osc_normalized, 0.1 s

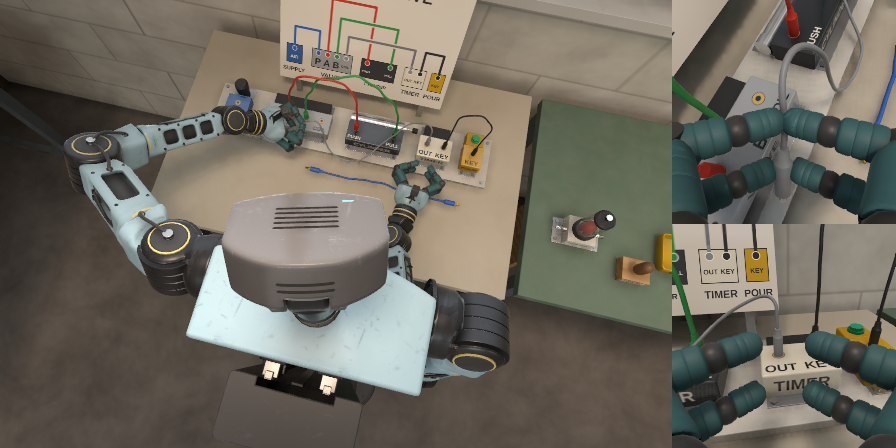R 499 -151 103, 99 -14 0, -14 -99 0, 23, tips 19 -19 109, 19 20 109, -19 20 109, -19 -20 109. L 523 180 107, 43 -63 -64, -89 -42 -18, 0, tips 19 6 109, 19 -7 109, -19 -12 108, -19 11 109. Base. Camera 1 -36 1136, 27 6 -96, 24 -97 0

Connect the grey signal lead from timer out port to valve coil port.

[0.000, 0.000, 0.000, 0.000, 0.000, 0.000, 0.59, 0.000, 0.000, 0.000, 0.000, 0.000, 0.000, 0.000, 0.000, 0.000, 0.000, 0.000, 0.000, 0.022, -0.034, 0.009, -0.044, -0.046, 0.095, 1.00, 0.000, 0.000, 0.000, 0.000, 0.000, 0.000, 0.000, 0.000, 0.000, 0.000, 0.000, 0.000, 0.000, 0.000, 0.000]
